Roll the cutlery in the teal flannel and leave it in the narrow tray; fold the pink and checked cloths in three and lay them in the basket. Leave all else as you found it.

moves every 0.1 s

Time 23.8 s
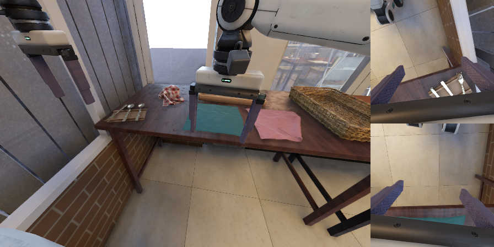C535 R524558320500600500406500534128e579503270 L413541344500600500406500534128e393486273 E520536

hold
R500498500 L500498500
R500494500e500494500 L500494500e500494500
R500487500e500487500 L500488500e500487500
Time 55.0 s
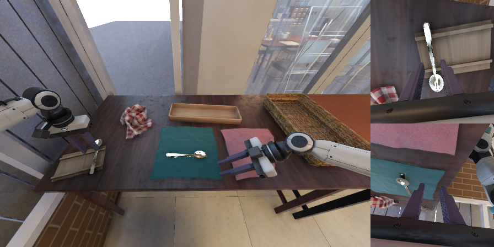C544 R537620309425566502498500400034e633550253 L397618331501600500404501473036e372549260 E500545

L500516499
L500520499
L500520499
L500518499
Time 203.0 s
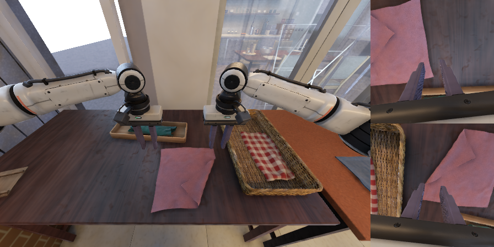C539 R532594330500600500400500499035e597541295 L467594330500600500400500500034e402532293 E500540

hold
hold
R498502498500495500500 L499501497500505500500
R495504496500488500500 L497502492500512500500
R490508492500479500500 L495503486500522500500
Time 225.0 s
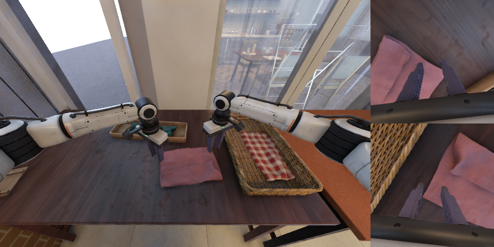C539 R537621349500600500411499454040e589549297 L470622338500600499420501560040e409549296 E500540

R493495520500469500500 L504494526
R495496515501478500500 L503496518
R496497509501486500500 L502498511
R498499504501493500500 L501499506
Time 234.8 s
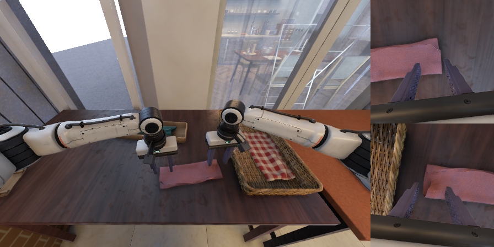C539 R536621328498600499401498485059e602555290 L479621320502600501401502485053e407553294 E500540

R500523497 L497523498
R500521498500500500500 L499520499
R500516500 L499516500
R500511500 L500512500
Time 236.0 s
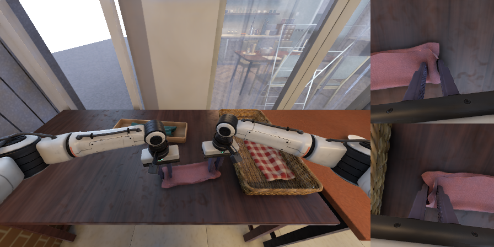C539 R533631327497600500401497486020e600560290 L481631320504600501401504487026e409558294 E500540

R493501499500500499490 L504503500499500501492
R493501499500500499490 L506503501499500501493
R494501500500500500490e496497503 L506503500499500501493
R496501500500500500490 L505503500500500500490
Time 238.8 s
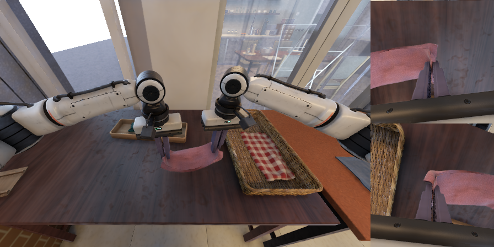C539 R530594327497600500401497486005e598544294 L484594320503600500401503486007e411542298 E500540

R501482500e500487501 L500482500
R500492500e499493501 L500492500
hold
L500500501
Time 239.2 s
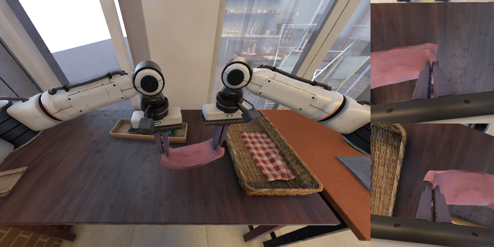C539 R530590326498600500401498486005e597541295 L484591320503600500401503486007e412539298 E500540

R500500500
B500500499
B502500491
B505500477
B509500461
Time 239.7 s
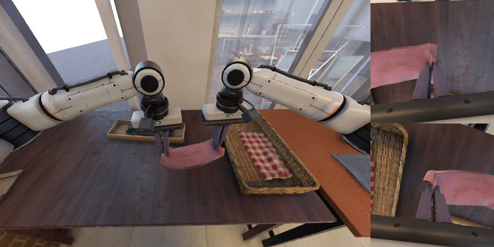C539 R530590327498600500401498486005e598541295 L484591320503600500401503486007e412539298 E500540

B512499447
R502500500500501500500 L501500500 B514499438
L502500500 B515499432
B515499431
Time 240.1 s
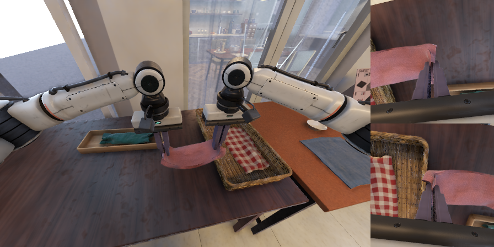C539 R531590326498600500401498486005e600541292 L484591320503600500401503486007e414539301 E500540

B515499434
B513499441
B510500452
R499500500 B507500467
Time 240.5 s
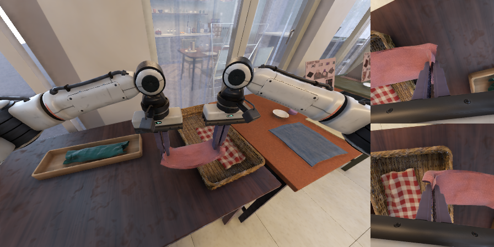C540 R530590326497600500401497486005e598541294 L484591320502600500401502486007e412539298 E500540

L498500499 B504500483
L498500500
R499500500
hold
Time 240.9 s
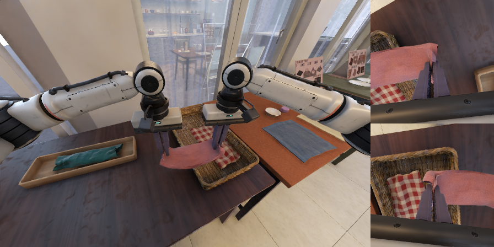C539 R530590327498600500401497486005e597541294 L484591320503600500401502486006e412539298 E500540

hold
L500500501
R500500500500502500500 L501500504500502500500
R500500500500505500500 L502500508500505500500
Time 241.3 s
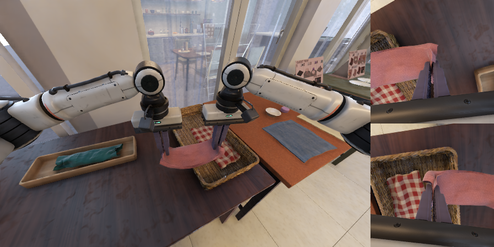C539 R530590327498600500401498488005e597541295 L484591321503600500401503487006e412539298 E500540

R500500501500510500500 L503500516501510500500
R501500501500514500500 L504500523501514500500
R501500501500517500500 L505500527501517500500
R501500501500518500500 L506500530502518500500
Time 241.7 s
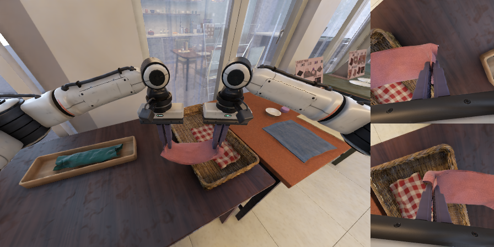C539 R530590327498600500400498503005e597541295 L486591328503600500400503503006e417539300 E500540

R501500501500519500500 L507500531502519500500
R501500501500519500500 L507500531502519500500
R501501502500519500500 L506500531502519500500
R500501502500518500500 L506500530503519500500
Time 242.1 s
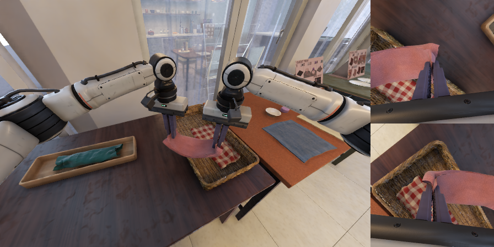C539 R531591328498600501406498535005e597541294 L489591343503600501406502535006e425538302 E500540

R498502502500518501500 L508502528505518500500
R497503503500517501500 L509503527507517500500
R496504504500517500500 L510504525509517500500
R494505504500516500500 L512505523511516499500
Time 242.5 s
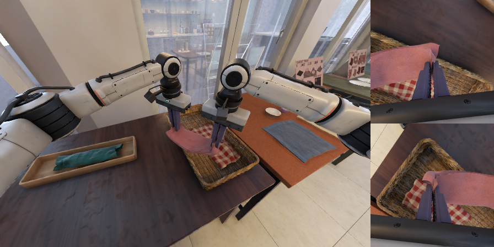C539 R530592329498600501419497558004e596542295 L492592355504599509419498558006e431537303 E500540

R493506504500516500500e494499503 L513506522511515499500e502500500
R494507505500516500500 L513506522511515500500
R494506505500516500500 L512506522512516500500
R493506505500515500500 L512507522512516500500
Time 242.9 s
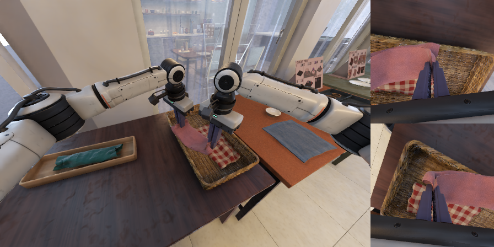C539 R527594331498600502433498574004e594542296 L498594363508597522432489572006e433538303 E500540

R493506505500515500500 L511507522511515499500
R494508505501516500500 L512508521511515499500
R495513504501514500500 L510513519510513500500
R496520503500511500500 L509519516509511500500
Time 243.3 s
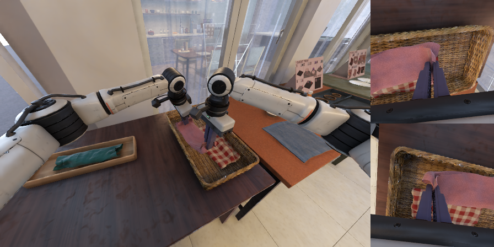C539 R524598333499600502454497589005e591544297 L503598374516592536452475584006e433542303 E500540

R497530502500507500500 L506531511506507499500
R498539500500504500500 L503539507503504499500
R499542500 L501542504502502500500e503519498
R500540500 L500539501e503516498
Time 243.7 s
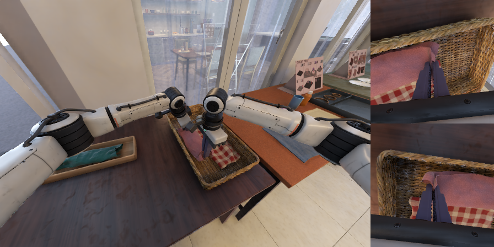C539 R523612333499600502461498592005e590552297 L505612377519590540458470586006e434550302 E500540

R501532499 L500532500
R501524499 L500524500
R500516499e502504498 L499516500
R500509500 L499510500
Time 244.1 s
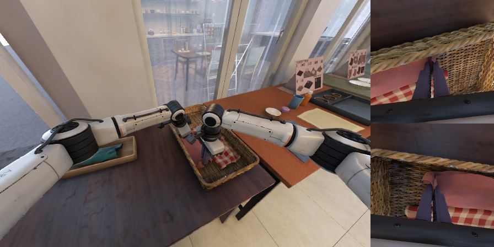C539 R523625333499600502460497592005e590557295 L505625377519589541458470586006e435555301 E500540

R500503500500501500500 L499504501500500500490
L500501500
R500500500
hold
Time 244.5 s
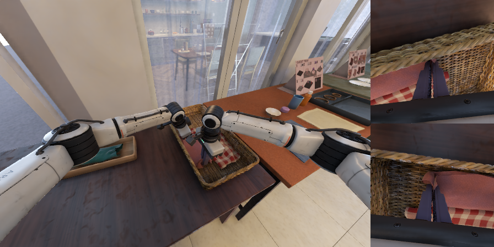C539 R523626333499600502461497592005e590557295 L505626377519589541458470586005e435556301 E500540

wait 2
L500500501
R500501499500500500524 L500500501501500500523
R501502498 L499499502
R501502497 L498499503
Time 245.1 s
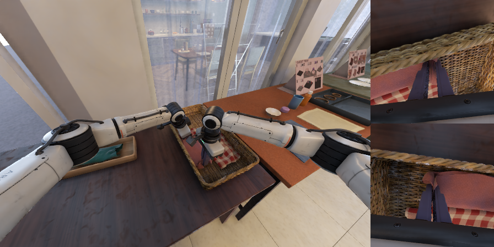C539 R524627333499600502461497592005e590557295 L505626378519589542458469586015e435556301 E500540

R501502497 L499498503501500499500
R501503497 L500499503
R502503496 L498499504501500500500
R503502495 L498500505502500500500
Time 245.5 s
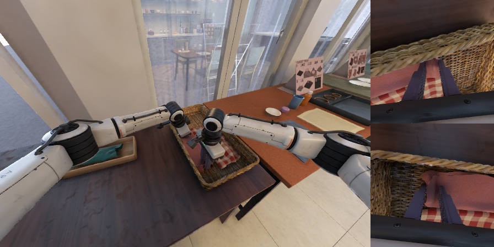C539 R524628331499600502461497592029e591558294 L504625380520588543458468585028e435556301 E500540

R504502492 L496500508503500500500
R505501488 L495500512504499499500
R507499484 L493498516505499499500
R508495482 L492496517506500499500
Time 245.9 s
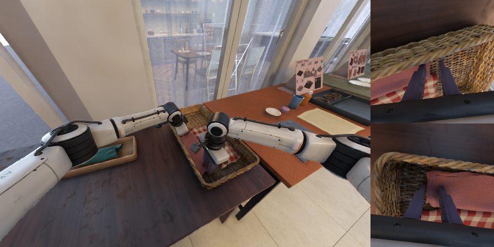C539 R527628325499600503461497592029e595559292 L501625385520585549457463582028e434557301 E500540

R506486484 L494489515505500499500
R504477489 L496482511504500500500
R502466495 L498471506
R500459501e500479505 L500464499499499500500e496479504
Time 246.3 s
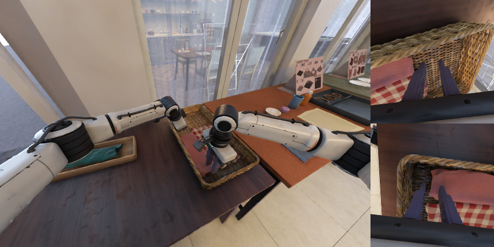C539 R528616321499600503461497592029e599555292 L500615389521583552457460581028e432554301 E500540

R499457505499498500500e496477507 L500459494497498500500
R498459507499496500500e494479507 L500461488497497500500
R499469507500493500500 L497469483495494499500
R500479506500490500500 L492479479493490499500
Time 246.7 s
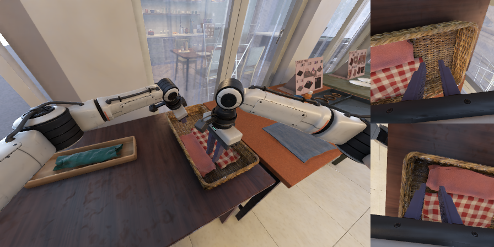C539 R528600324499600502454497589029e598546294 L499600383518586549451465580028e429545302 E500540

R502489505500486499500 L488489475492486499500
R503494505500484499503 L486495473491484498503
R504498504499483500500 L484498473491484498500
R504498504499483500500 L484498473491484499500
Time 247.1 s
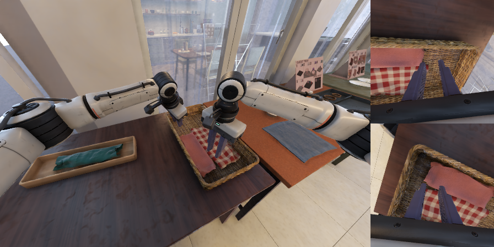C539 R529598326499600501434498575029e597545294 L492598371509591541432476570028e424542302 E500540

R504498504500483499500 L485498472491483499500
R504497504500483499500 L485497472491483498504e490493498
R504498504500483500500 L484497473491484498500e490493498
R504498504500483500500 L484498472490484499500e490497497
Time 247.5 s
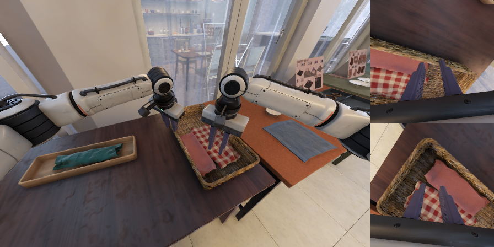C539 R531596328499600501417499555032e598544294 L486596359503595530416486553032e420539301 E500540

R504497504500484500500 L485498472490483498500
R504497504500484499500 L485498472491483498500
R504498504500483499503e501493500 L484498473491484499500
R504498504500483500500e502495499 L484498472491484499503
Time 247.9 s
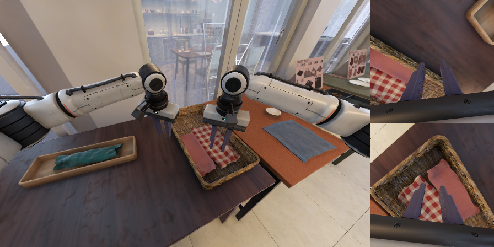C539 R533595329500600500405499533032e598542294 L479595347500598517405494531032e415540299 E500540

R504497504500483500500 L484498472490483498500
R504498504500483499500 L485497473490484498500
R503498504500485499500 L486498475491485499500
R503498503500487500500 L488498478493487499500
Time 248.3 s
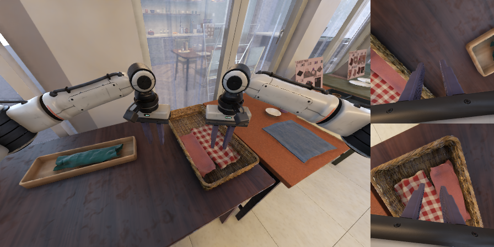C539 R534595331500600500400500509035e598542294 L472595336500600504400499509035e409541297 E500540

R502498502500490500500 L491498484495490499500
R502499502500494500500 L494499489496494500500
R501500501500497500500 L497500495
L500500499499499500500
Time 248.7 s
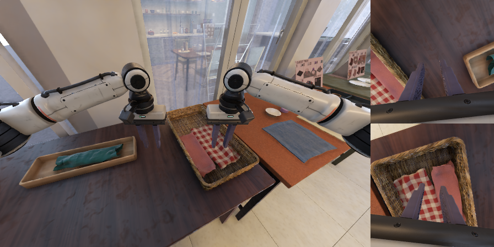C539 R535595332500600500400500501035e598542294 L470594332500600500400500501035e406541295 E500540

L500500500
hold
hold
hold
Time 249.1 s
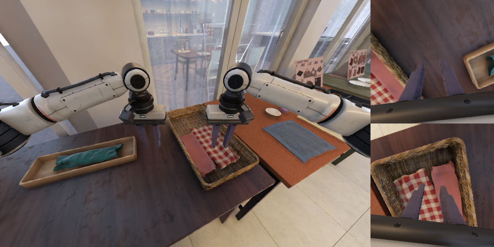C539 R535595332500600500400500501035e599542294 L470594332500600500400500500035e406542295 E500540

hold
hold
hold
hold
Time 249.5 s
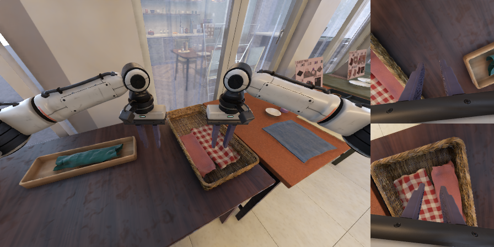C539 R535595332500600500400500501035e599542294 L470594332500600500400500500035e406542295 E500540

done
